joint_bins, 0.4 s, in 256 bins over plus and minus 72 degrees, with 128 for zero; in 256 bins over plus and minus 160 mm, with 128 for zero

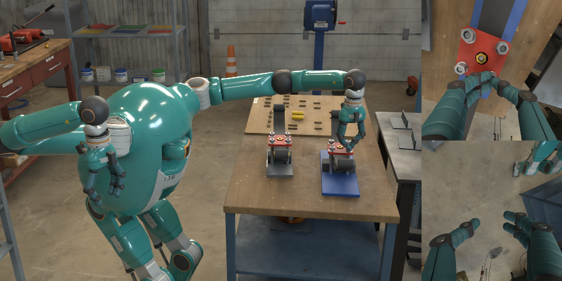R joints 115 136 -63 122 121 -108 -71, 266 -460 233, 0 0 -100, 0 100 0, 40, tips 0 -29 145, 12 28 146, -12 28 146. L joints 109 62 -61 55 -93 103 57, 645 343 133, 0 0 -100, 77 63 1, 0, tips 0 6 144, 12 -8 147, -12 -7 147. Torso joints 385. Base. Camera 1116 -1247 886, -50 76 -41, 84 54 -4

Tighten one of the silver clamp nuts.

128 129 128 128 128 128 128 82 128 128 128 128 128 128 128 128 128 132 130 129 130 129 132 130 27 128 155 141 128 105 137 128 105 137 128 128 128 128
